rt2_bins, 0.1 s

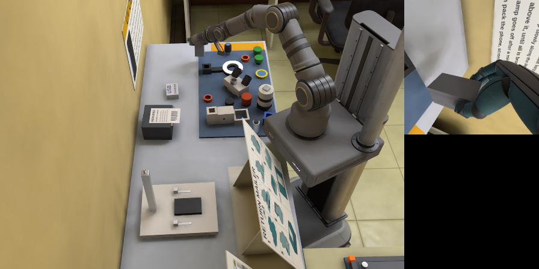R 176 -617 115, -33 -59 -74, 87 -49 0, 34, tips 13 14 104, 17 61 105, 3 61 105. Base. Camera 792 702 1225, -27 -59 -76, -89 45 -3

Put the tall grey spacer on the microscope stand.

0 143 138 134 128 128 138 193 128 128 128 128 128 128 128 128 128 128 128 128
